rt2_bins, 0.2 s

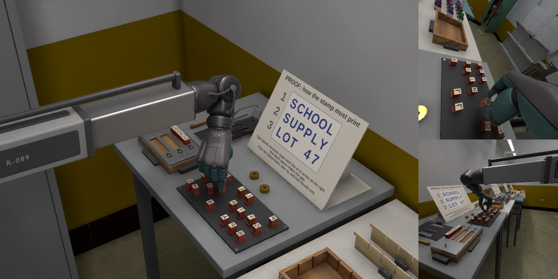R 702 10 63, 0 0 -100, -60 -80 0, 0, tips 16 36 121, 16 62 122, 7 32 70, -8 29 64, -17 31 56. Base. Camera 237 -1026 963, 32 76 -56, 91 -41 -4

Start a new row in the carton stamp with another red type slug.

0 128 128 127 129 128 127 254 128 128 128 128 128 128 128 128 128 128 128 128 128 128 128 128 128 128
